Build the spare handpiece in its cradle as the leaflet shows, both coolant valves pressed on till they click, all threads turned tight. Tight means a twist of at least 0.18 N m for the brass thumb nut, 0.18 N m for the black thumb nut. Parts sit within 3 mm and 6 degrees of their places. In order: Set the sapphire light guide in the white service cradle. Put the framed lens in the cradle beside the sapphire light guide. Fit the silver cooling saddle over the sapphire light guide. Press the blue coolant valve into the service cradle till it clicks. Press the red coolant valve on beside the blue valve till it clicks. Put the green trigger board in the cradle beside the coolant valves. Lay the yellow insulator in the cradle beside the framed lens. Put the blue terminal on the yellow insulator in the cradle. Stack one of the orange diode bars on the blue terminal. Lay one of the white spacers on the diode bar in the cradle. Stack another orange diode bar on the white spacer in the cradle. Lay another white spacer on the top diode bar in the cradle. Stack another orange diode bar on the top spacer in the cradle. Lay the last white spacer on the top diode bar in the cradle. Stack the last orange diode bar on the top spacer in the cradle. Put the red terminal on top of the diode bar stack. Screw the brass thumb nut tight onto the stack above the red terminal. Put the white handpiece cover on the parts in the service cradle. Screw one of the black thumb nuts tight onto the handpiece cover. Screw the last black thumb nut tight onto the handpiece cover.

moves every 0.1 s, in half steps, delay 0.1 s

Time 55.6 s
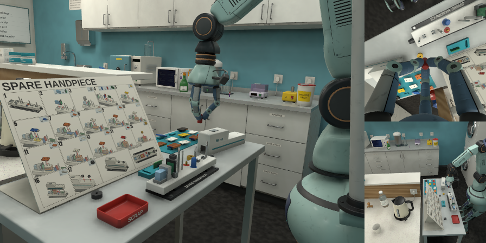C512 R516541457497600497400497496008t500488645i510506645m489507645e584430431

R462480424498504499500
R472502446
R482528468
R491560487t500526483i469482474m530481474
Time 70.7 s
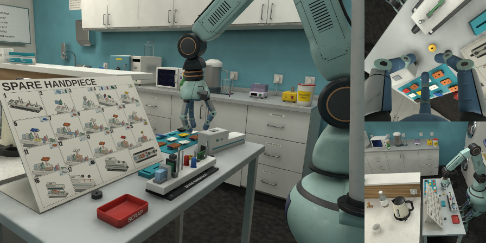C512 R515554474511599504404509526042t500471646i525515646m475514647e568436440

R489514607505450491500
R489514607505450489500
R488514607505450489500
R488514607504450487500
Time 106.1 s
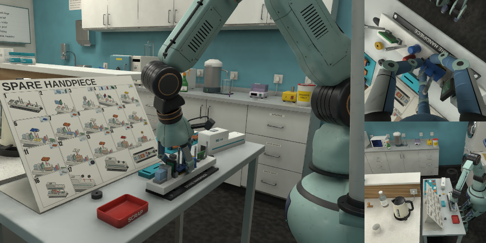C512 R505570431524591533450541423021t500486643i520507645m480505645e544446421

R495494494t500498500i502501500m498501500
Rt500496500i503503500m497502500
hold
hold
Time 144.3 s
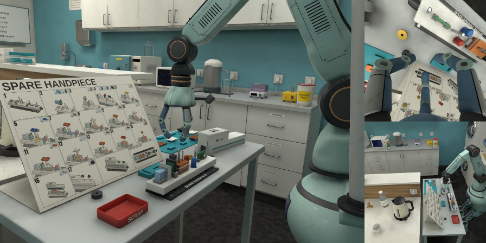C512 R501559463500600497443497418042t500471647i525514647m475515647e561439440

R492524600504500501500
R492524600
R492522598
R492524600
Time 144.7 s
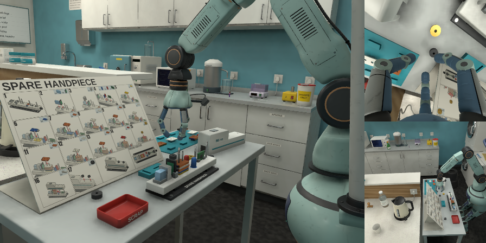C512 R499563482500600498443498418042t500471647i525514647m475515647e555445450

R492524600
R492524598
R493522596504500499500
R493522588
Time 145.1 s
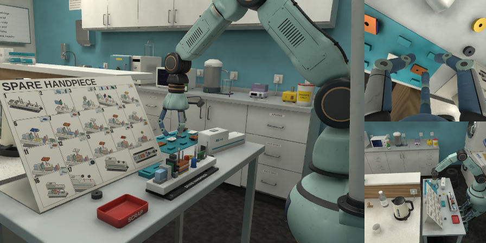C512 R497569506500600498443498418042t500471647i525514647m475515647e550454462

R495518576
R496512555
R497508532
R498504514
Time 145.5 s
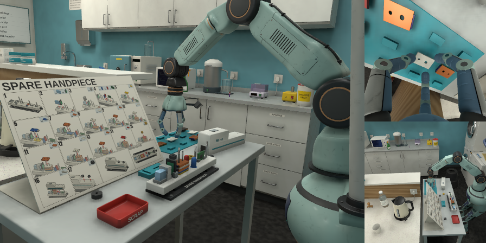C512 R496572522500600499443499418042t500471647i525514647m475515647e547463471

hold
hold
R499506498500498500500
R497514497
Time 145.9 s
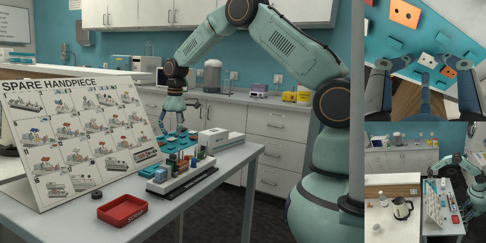C512 R496573525500600500444500417042t500471647i525514647m475515647e547464472

R497522497500498500500
R497522497
R499516498
R500508500
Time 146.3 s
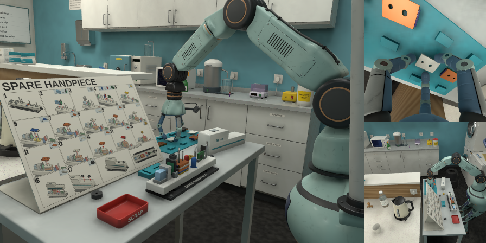C512 R495578524500600500445500417042t500471647i525514647m475515647e545466473

hold
hold
Rt500505500i496497500m504497500
hold
Rt500505500i495497500m504497500
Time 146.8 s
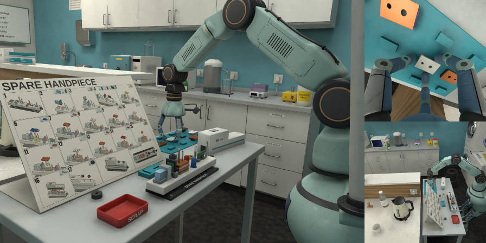C512 R495578524500600500445500417042t500471647i525514647m475515647e545466473

Rt500505500i495498500m505497500
Rt500503499i496498498m504498498
Rt500504498i494497497m506497497
Rm506497497
hold
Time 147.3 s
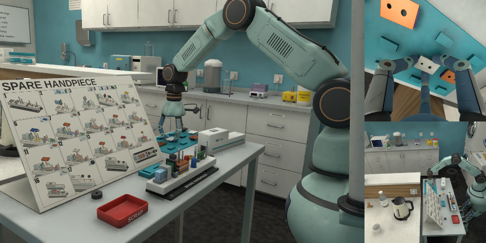C512 R495578524500600500445500417032t500476646i521511646m479512646e545466473

hold
R501488498
R501474496
R503454482
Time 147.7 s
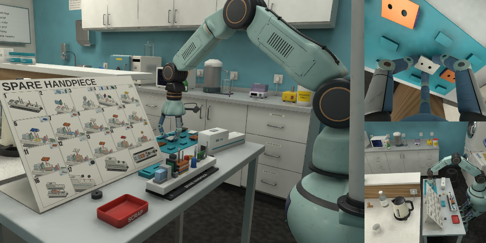C512 R495576524500600500445500417032t500476646i521511646m479512646e545465473

R504438464
R504440437
R507454412
R508468400
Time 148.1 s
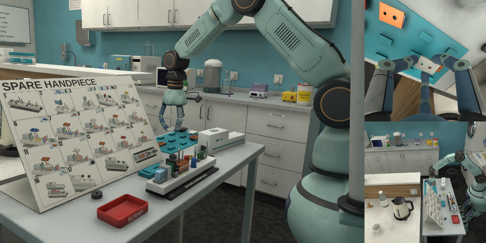C512 R496565513500600500445500417032t500476646i521511646m479512646e549456466

R509480398
R509486398
R509486396
R508484394
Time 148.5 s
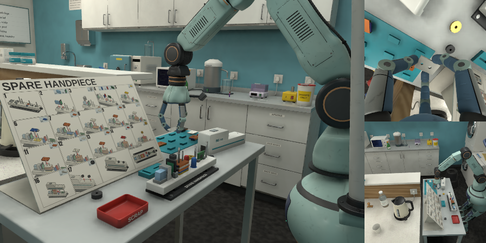C512 R498560491500600501445500417032t500476646i521511646m479512646e555446453

R508484394
R509486396498502501500
R509486396
R509486396
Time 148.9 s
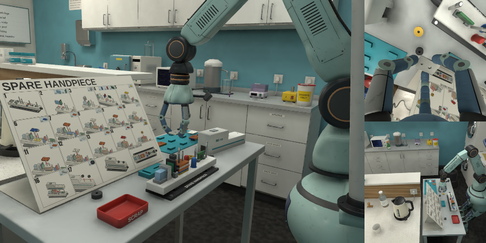C512 R500557468499600500444500417032t500476646i521511646m479512646e561439442

R508484394
R508484394
R508486396
R507490404i494498498m506499498
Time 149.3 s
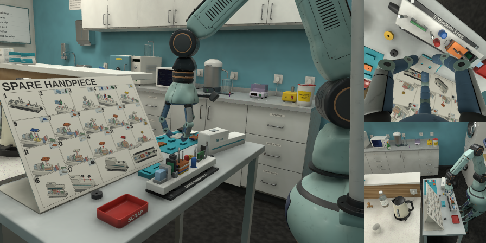C512 R502554445499600500444500417032t500476646i521511646m479512646e567435434

R507494419
R504500443
R501506467
R500506485
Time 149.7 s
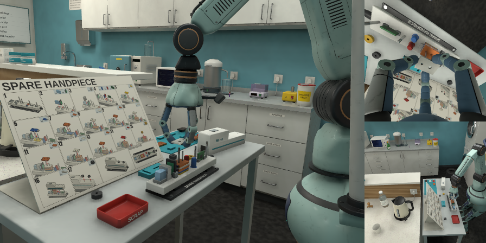C512 R503553430499600500444500417032t500477646i521511646m479513646e570433429

hold
hold
hold
R499502502500502500500
R499506502
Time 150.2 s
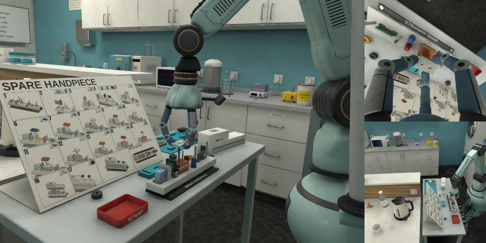C512 R504554429499600500444499417032t500477646i521511646m479513646e569434429

R500508500499502502500
R500506500
R500506500
R500506500
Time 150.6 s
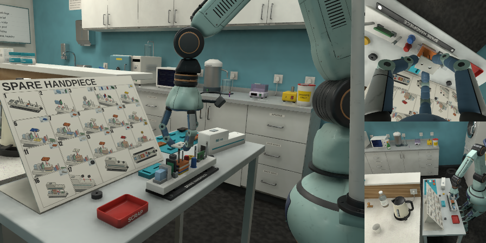C512 R503555429499600499443499418032t500477646i521511646m479513646e569434429

R500504500
R500504500
R500506500
R500508500
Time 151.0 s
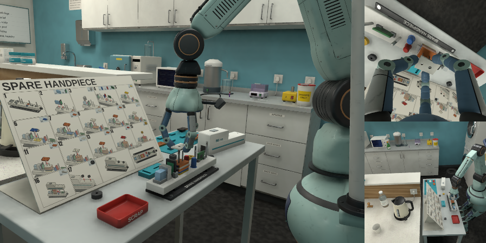C512 R503556429499600499443499418032t500477646i521511646m479513646e568434429

R500510500
R500512500t500502499i494499498m506497498
R500510500
R500508500
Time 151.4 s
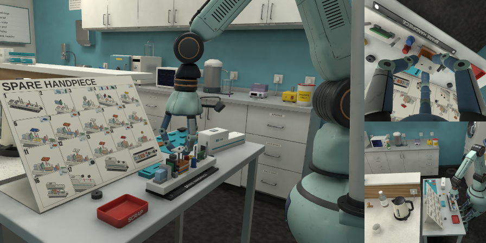C512 R503558429499600499443499418032t500477646i521512646m479513646e566435429

R500506500
R500506500
R500508500
R500510500
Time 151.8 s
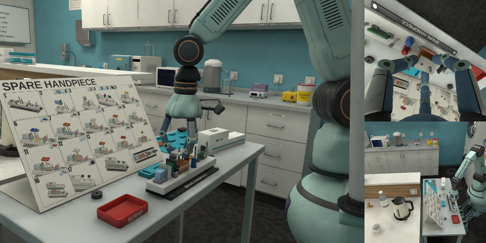C512 R503560429499600499443499418032t500476646i521512646m479512646e565435429

R500512500
R500512500
R500510500m507498498
R500510500
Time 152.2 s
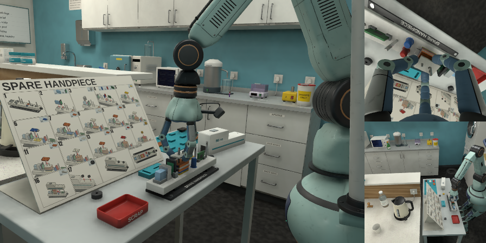C512 R503562429499600499443499418032t500476646i521512646m478512646e564436429

R500512500
R500512500
R500510500
R500510500
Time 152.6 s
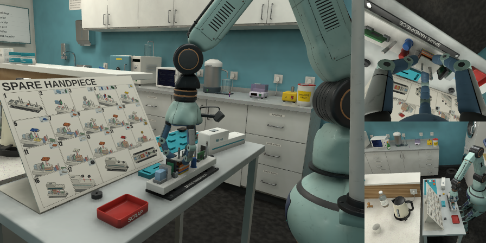C512 R504564429499600499443499418032t500477646i521512646m478512647e562437429

Rt500502500
R500502500i494498498
hold
hold
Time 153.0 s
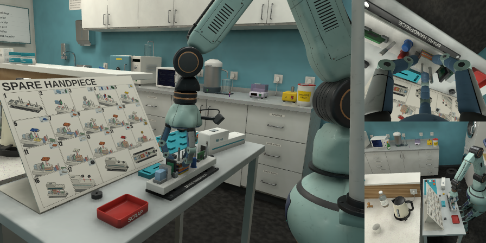C512 R504566429499600499443499418032t500477646i521512646m479512647e561437430

Ri496499498m505499498
Rt500501500i499500500m502500500
Rt500499500i501501500m499501500
Rt500497500i502501500m497501500
Ri502501500
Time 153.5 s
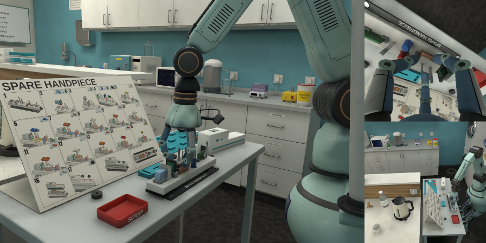C512 R504566429499600499443499418034t500476646i522512647m478513647e561437430

hold
Rt500499500
Rt500499500
Rt500499500
hold
Ri501501500
R500498500
R500488500
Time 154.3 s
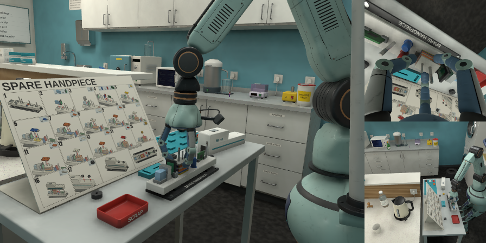C512 R504566429499600499443499418038t500473646i523513646m476513647e561437430

R500472500t500498500i501501500m499501500
R499450502
R501434511
R505442533
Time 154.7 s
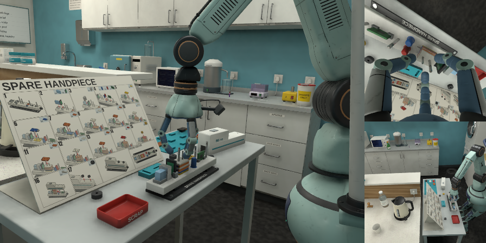C512 R503558429498600499443499418041t500471646i525514646m475514647e565435429

R508462557500498500500
R511486582501496498500
R514504600501494498500
R515512606
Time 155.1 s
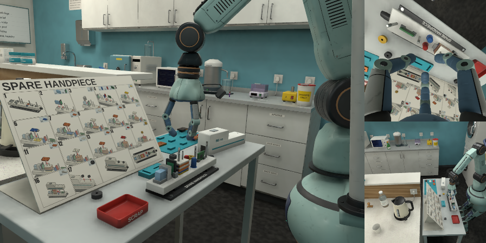C512 R506551443499600499445499417042t500471646i525515647m475514647e572433431

R516514609502496501500
R516514609502494499500
R516514611502494499500
R514514608502496499500
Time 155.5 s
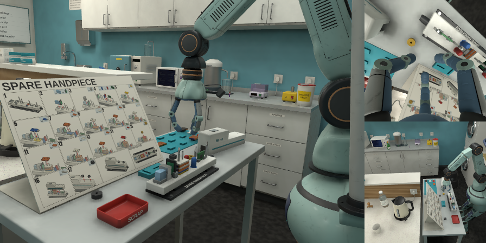C512 R509554467499600499448498415042t500471646i525515646m475514647e570434438

R515512606502496499500
R515512606502496499500
R516514609502494501500
R516514609502494501500
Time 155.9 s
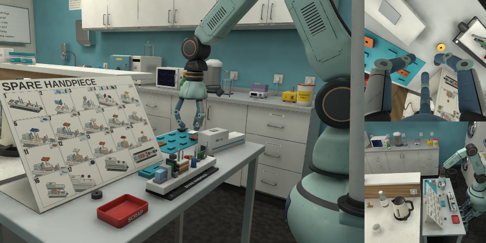C512 R512556487499600499450499413042t500471646i525515646m475514647e566438447

R516514609502496499500
R515514606502496499500
R515514606502496499500
R514516602502496499500
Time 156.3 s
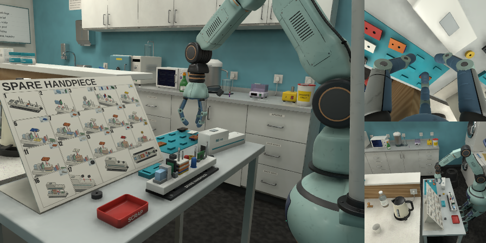C512 R516559514500600499454499411042t500471646i525515646m475514647e562445459

R514524596502496501500
R509542569502496501500
R505558541
R501552517
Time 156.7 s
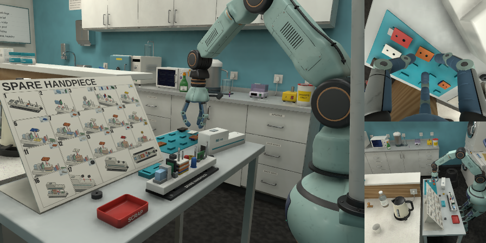C512 R519566532500600499457499410042t500471646i525515646m475514647e559454471

R499534504
R501516498
R501506498
hold
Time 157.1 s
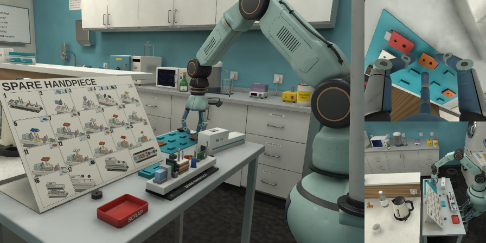C512 R519573533500600500457500410042t500471646i525515646m475514647e557458475

hold
R497506497
R495514494
R495522496
R499522498
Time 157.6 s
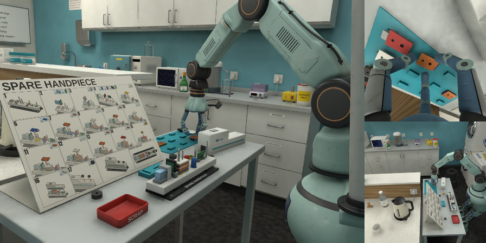C512 R518575532500600500457500410042t500471646i525515646m475514647e557458475

R500516500
R500508500
hold
hold
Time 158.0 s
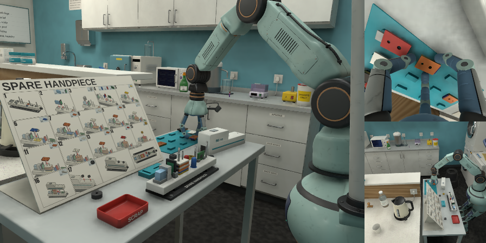C512 R518578532500600500457500410042t500471646i525515646m475514647e556460476

Rt500505500i496497500m504498500
hold
Rm504498500
Rt500505500i496498500m504498500
Rt500501499i498499499m502499499
Rt500504498i494497497m506497497
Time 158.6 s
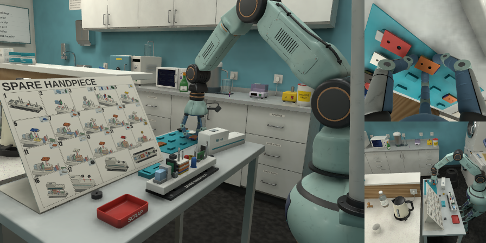C512 R518578532500600500457500410033t500476647i522512647m478512647e556460476

Rt500505498i491495496m509495496
hold
Ri492496497m508496497
R500500500t500505498
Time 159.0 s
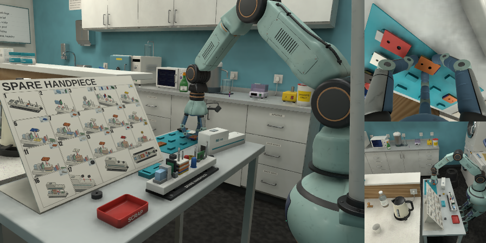C512 R518578532500600500457500410031t500477646i521511646m479511646e556460476

hold
Ri492497497
hold
R500494500
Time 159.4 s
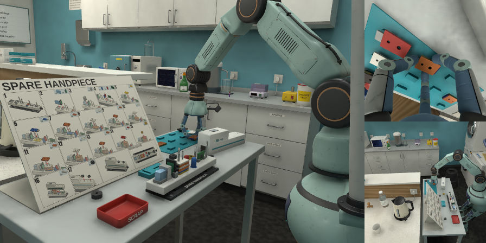C512 R518578532500600500457500410031t500477646i521511646m479511646e556460476

R501482498
R498462491
R498440479500502500500
R496430457
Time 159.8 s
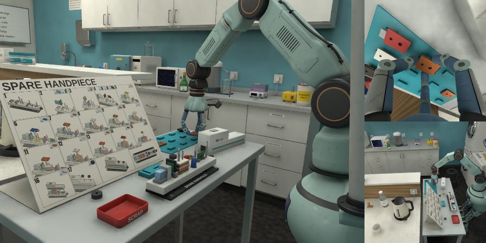C512 R518574531500600500457500410031t500477646i521511646m479511646e557458474

R491436431500504500500
R487452411
R485468402498504499500
R484480397498504499500
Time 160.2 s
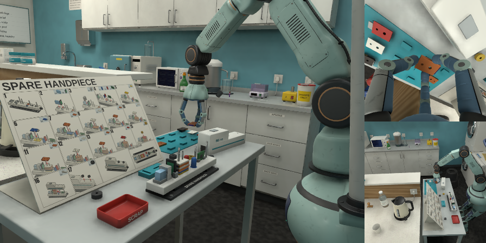C512 R515560515500600501454500411031t500477646i521511646m479511646e561447462

R485484396498504499500
R485484394498506499500m508498497
R485484394
R487484396500504500500
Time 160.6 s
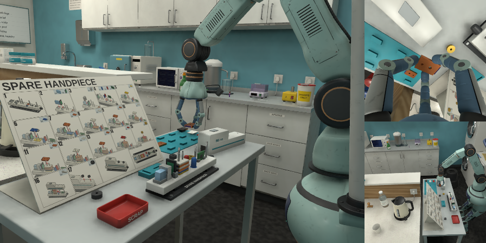C512 R512556492500600501451501413031t500477646i521511646m479512646e564440450

R485484396500504500500
R485484396498504499500
R485484396498506501500
R485484396
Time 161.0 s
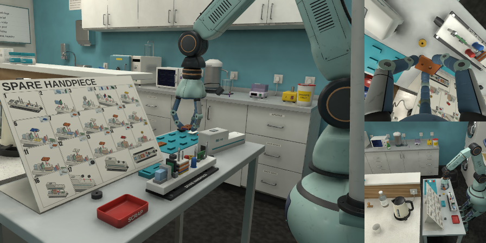C512 R509553469500600501448501414031t500477646i521511646m479512646e569435440

R485484394498504499500
R485486396498504499500
R485486396498504499500
R486492400498504499500
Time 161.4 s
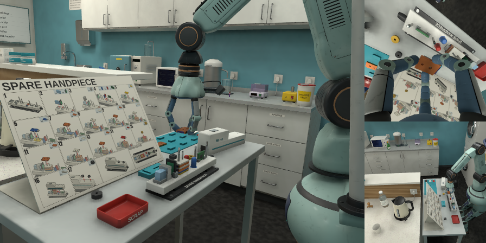C512 R506549446500600502446501416031t500477646i521511646m479512646e572433433

R487504411498504501500
R490516435498504501500
R493522467
R497520489
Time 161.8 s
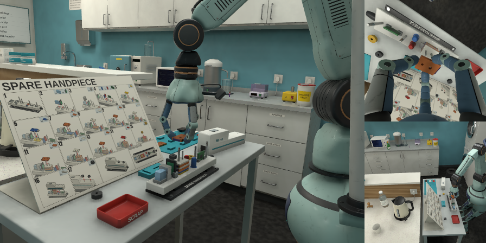C512 R504550430500600501443501418031t500477646i521511646m479512646e571433429

R499510498
Ri491498497m508496497
hold
hold
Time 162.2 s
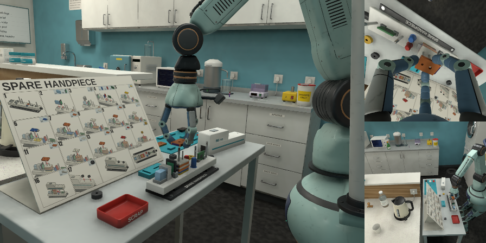C512 R503553429500600501443500418031t500478646i521512646m479512646e569433429

R500502500
R500506500498500501500
R500508500
R500508500t500504499i492496497m509498497
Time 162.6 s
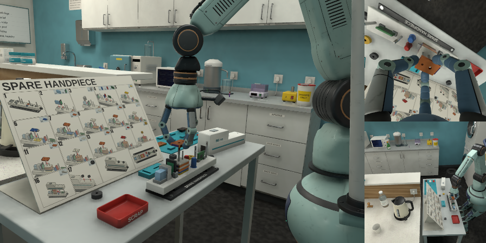C512 R503554429499600500443499418031t500478646i520512646m479512646e569434429

R500506500499502502500
R500504500
R500504500500500500500
R500504500
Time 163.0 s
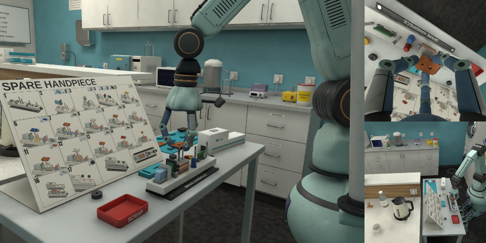C512 R503555429498600499442499418031t500478646i521512646m479512646e569434429

R500506500
R500508500
R500510500
R500510500
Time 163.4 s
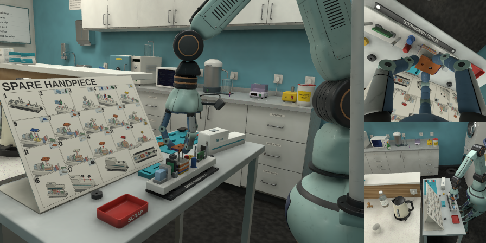C512 R503557429499600499443499418031t500478646i521512646m479512646e567434429

R500510500
R500508500
R500506500
R500506500
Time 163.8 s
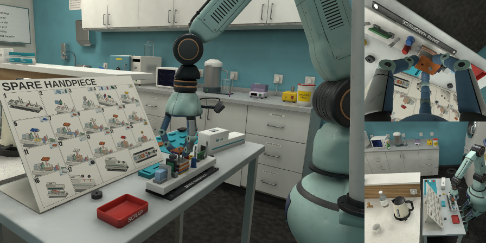C512 R503559429499600499443499418031t500478646i521512646m479512646e566435429

R500508500i491498497m509497497
R500512500
R500512500
R500512500
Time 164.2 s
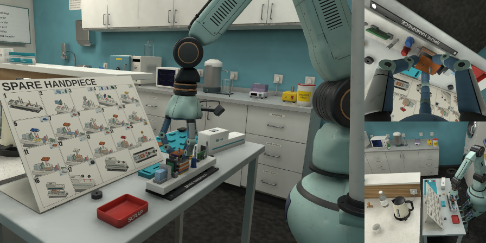C512 R503561429499600499443499418031t500478646i521512646m479512646e565435429

R500510500
R500510500
R500510500
R500510500
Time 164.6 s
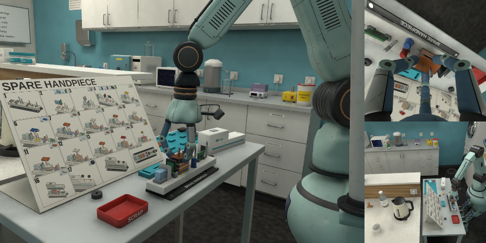C512 R503563429499600499443499418031t500478646i521512646m479512646e563436429

R500508500
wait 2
Rt500502499i493498498m507497498
Rt500501499i498499499m502499499
Rt500499500i501500500m499501500
Rt500497500i503501500m498502500
Ri502501500m498501500
